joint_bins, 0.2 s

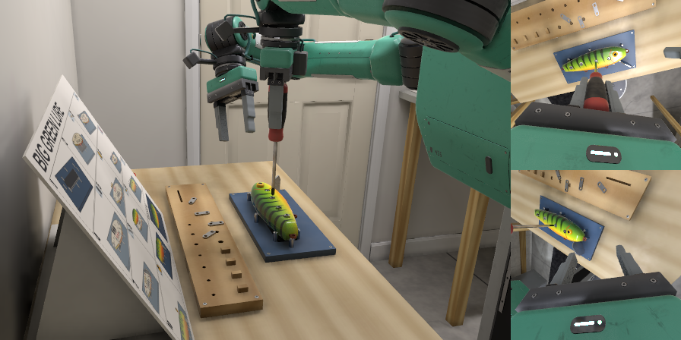R joints 75 64 -64 116 -73 81 -159, 513 -240 111, 0 49 -87, 50 -75 -43, 70. L joints 111 12 -93 100 111 -88 62, 487 -60 182, 0 0 -100, -42 -91 0, 29. Torso joints 570. Base. Camera 747 725 387, -26 -90 -34, -96 27 3

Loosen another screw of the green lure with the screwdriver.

128 128 128 128 128 128 128 161 118 128 139 128 120 118 40 43 128 128 128 128
